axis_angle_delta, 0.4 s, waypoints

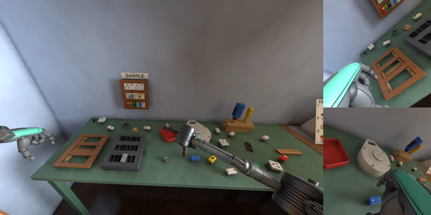R 483 -230 99, 3 -4 -100, 65 -76 5, 43, tips 15 7 124, 15 87 125, 6 44 74, -10 40 66, -22 39 60. L 531 410 172, -1 -2 -100, -97 26 0, 43, tips 15 -7 125, 15 -86 126, 6 -44 74, -10 -40 66, -21 -39 60. Base. Head -11 24. Camera 141 -17 557, 85 -17 -50, -18 -98 2

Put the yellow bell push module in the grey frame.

right position: -3.3 -13.1 -1.8; rotation: 0.11 0.08 -0.99 16.3; gripper: 4.3; thumb: 0.0 0.0 0.0; index: 0.0 0.0 0.0; middle: 0.0 0.0 0.0; ring: 0.0 0.0 0.0; little: 0.0 0.0 0.0
left position: 0.0 0.0 0.0; gripper: 4.3; thumb: 0.0 0.1 0.0; index: 0.0 0.0 0.0; middle: 0.0 0.0 0.0; ring: 0.0 0.0 0.0; little: 0.0 0.0 -0.1
